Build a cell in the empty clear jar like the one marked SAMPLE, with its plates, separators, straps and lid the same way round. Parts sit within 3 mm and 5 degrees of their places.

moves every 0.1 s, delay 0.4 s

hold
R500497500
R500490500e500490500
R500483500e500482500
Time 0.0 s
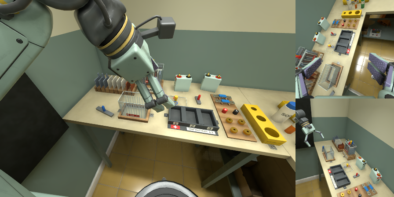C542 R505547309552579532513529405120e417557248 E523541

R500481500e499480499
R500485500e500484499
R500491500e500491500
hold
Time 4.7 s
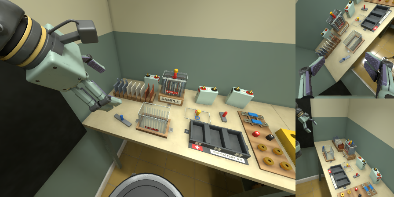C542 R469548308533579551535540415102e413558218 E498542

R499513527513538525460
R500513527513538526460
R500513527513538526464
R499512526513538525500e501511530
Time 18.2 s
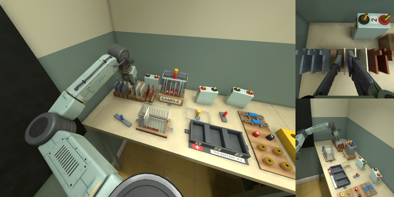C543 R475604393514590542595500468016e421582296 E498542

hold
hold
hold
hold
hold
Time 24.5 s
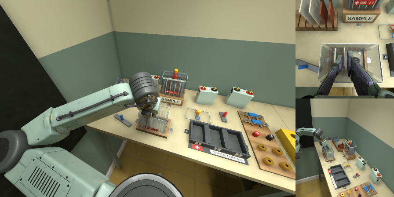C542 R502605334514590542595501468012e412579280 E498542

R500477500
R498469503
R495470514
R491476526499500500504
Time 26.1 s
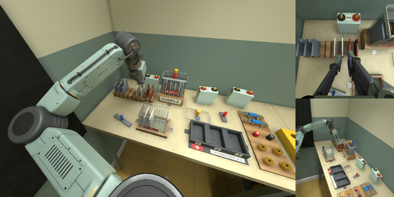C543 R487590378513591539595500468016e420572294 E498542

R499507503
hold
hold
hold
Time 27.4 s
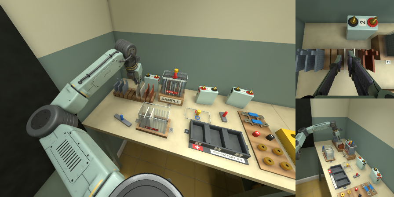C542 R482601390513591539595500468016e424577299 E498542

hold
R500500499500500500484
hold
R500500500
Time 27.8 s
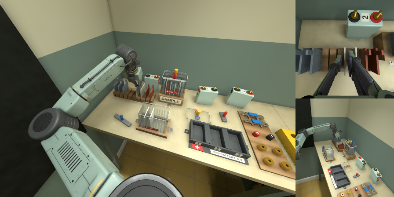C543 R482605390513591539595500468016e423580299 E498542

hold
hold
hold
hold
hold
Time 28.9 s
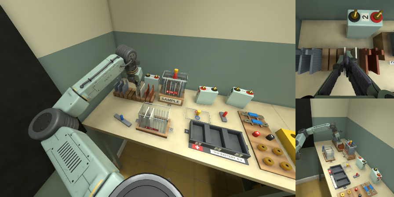C543 R482605390513591539595500468003e423580299 E498542

R502455497
R504452493e507472501
R507457482501500500500
R512465471502500500500
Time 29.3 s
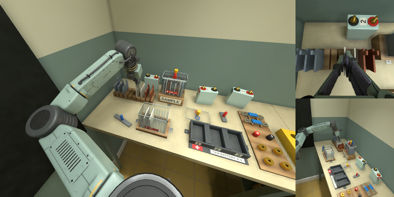C543 R482598390513591539595500468003e424576299 E498542

R516478462502500500500
R519489456502500499500e490494483
R520496454e489496482
R521499453501500499500e490498484
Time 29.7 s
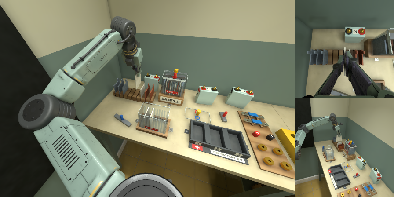C543 R484579386513591539595500468003e426565299 E498542

R521501453501500499500e491500486
R520501454501500499500e493498487
R520501453501500499500e494497488
R521501453501500499500e495495489
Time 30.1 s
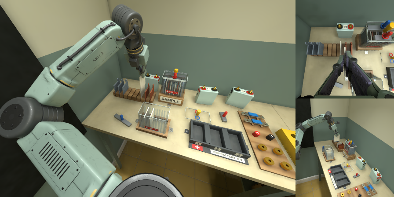C542 R491572368514589543595501469003e422562292 E498542

R519503457501501499500e497495491
R516505463501501499500e498496493
R511508475
R506510488
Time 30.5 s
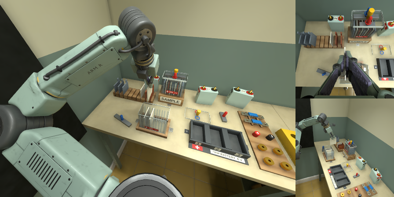C543 R500572347514588546595501469003e419561286 E498542

R502507496
hold
hold
hold
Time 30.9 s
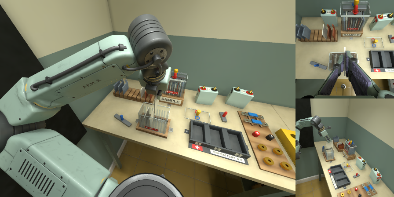C542 R507574331515586548595501468003e418559283 E498542

hold
R500503499
R500505498501499501500
R499506498
R499506498500500500500
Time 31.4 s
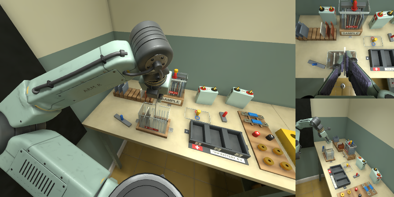C542 R507576330516587547595500468003e417560283 E498542

R500508499499500500500
R500510501497500501500
R501514504494500502500
R502518506493500502500e503500507
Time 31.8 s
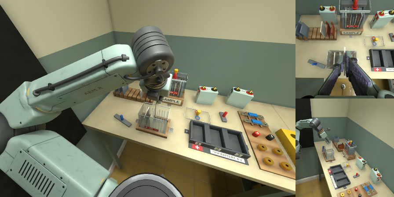C542 R507577329515586548595501469003e417560283 E498542

R502525505495500502500e501504505
R501529503497500501500e500510504
R501532501498500500500e496515501
R500531500e496516499
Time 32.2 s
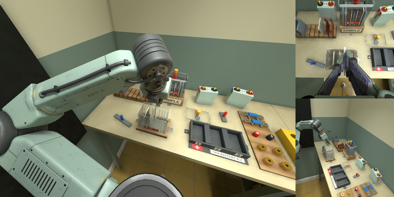C542 R507582330514589544595501469003e417562284 E498542

R500527500e496515499
R500521500e497510498
R500514500e498507499
R500508500
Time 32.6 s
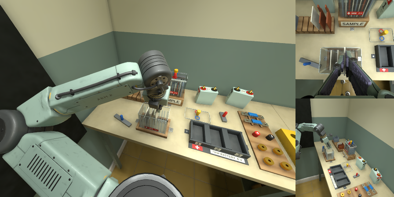C543 R508594332512591539595501469003e417566286 E498542

hold
hold
hold
R500500500500500500510
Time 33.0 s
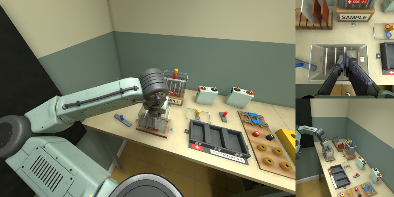C543 R508604332512591539595500469003e416571285 E498542

R500500500500500500506
hold
hold
hold
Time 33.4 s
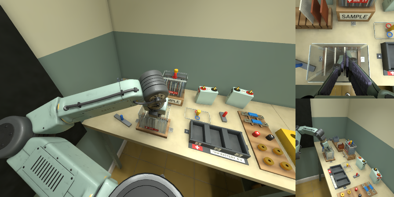C542 R508605332512591539595500469003e416571285 E498542

hold
R500495500
R500487500
R500477501
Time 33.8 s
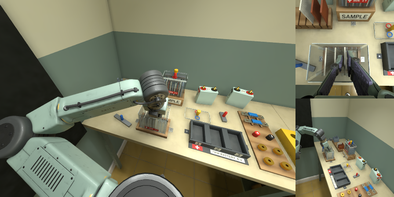C542 R508605332512591539595500469012e416571285 E498542

R499470503
R495470513e504487502
R491475525500500500504e504489502
R488486536e504498506
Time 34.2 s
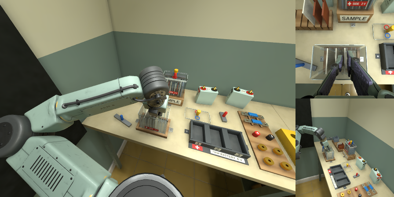C543 R508601332512591539595500469012e416570286 E498542

R486494543e504502508
R485499545
R484502547
R484504547
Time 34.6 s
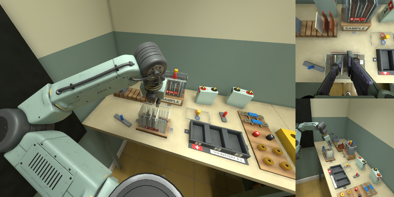C542 R505589340513591539595500469013e418565287 E498542

R484504547e507503512
R484504546e508503513
R485504545e509503514
R486509542e509505514
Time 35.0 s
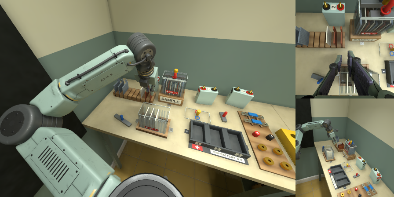C542 R499589360513592538595500469016e420567291 E498542

R488512535e507507511
R493513521
R498511509501500500500
R500506502
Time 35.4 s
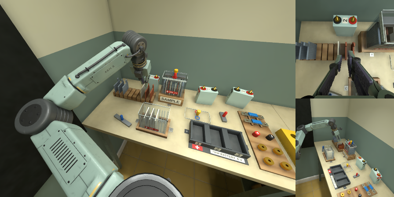C543 R492591380513592538595500469016e424569298 E498542

hold
R500501500
hold
hold
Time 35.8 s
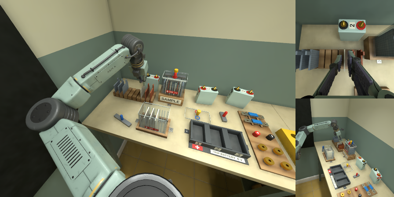C543 R490595388513591538595500469016e426571301 E498542

hold
R500503500
R500508500
R500515500
R500519500
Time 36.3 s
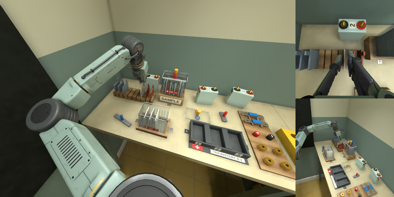C543 R490596388513591539595500469016e426572301 E498542

R499517500
R499511500
R500505500
hold
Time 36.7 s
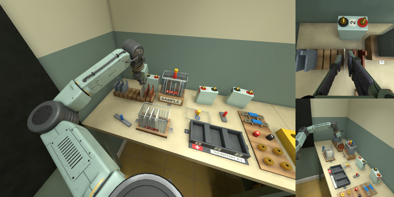C542 R490600388513591539595500469016e425574301 E498542

hold
R500500500500500500484
hold
hold
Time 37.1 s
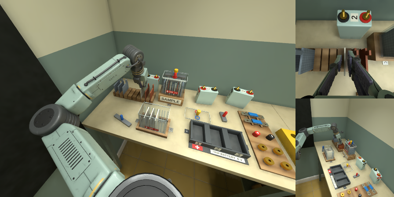C543 R490605388513591539595500469016e424577300 E498542

hold
hold
hold
hold
hold
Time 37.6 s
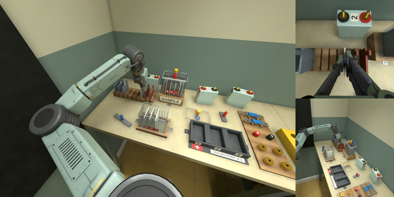C543 R490605388513591539595500469004e424577300 E498542

R500494500e499494498
R500486500
R500474499
R500464499
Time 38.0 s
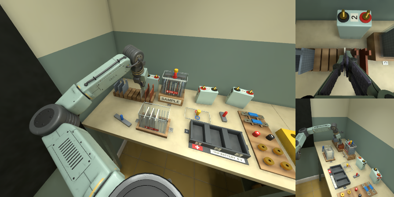C543 R490605388513591539595500469003e424577300 E498542

R501455498e507475502
R503453493e507472500
R508456483501500500500e503476495
R512465472502500499500e499483492
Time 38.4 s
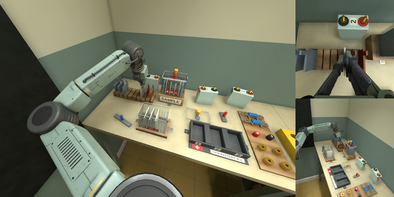C543 R490599388513591539595500469003e425574301 E498542

R516476462e494488487
R518488457501500499500e491493485
R519495453502500499500e490496484
R519499453e491498486
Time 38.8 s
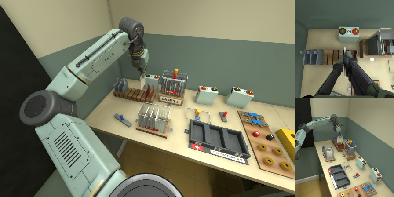C543 R491579384513591540595500469003e428563301 E498542

R519501454501501499500e493497487
R519501454501501499500e494496488
R519501453501500499500e496495490
R519501454501500499500e498494492
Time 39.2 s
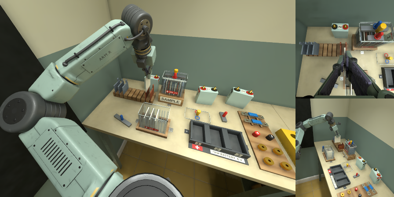C543 R499572365514589543595500469003e424559294 E498542

R518503457501500499500e499493493
R516505462501500499500e499493494
R510508476
R505510489
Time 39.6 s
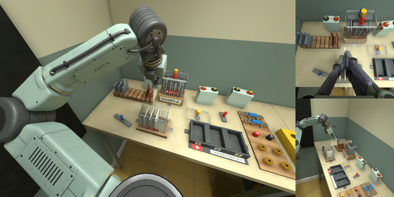C542 R507572345515588546595500468003e421557288 E498542

R502507496
hold
hold
hold
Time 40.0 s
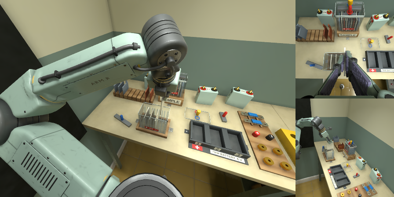C542 R513574329515586548595501469003e421554286 E498542

hold
R500503499501500501500
R500506498501499501500
R500507498
R500506498
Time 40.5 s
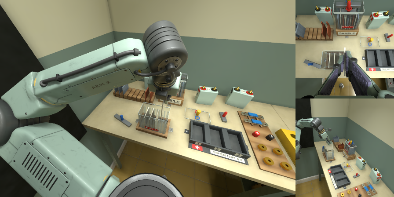C543 R513575328516587547595500468003e420555286 E498542

R500507500499500500500
R500510502497500501500
R501515504495500502500
R502519505494500502500e504501507
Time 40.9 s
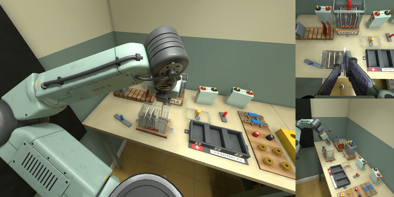C542 R513577327515586548595501469003e420555286 E498542

R502524505494500502500e501504506
R501529503496500501500e499509504
R500533501e498513502
R500532500e496515501
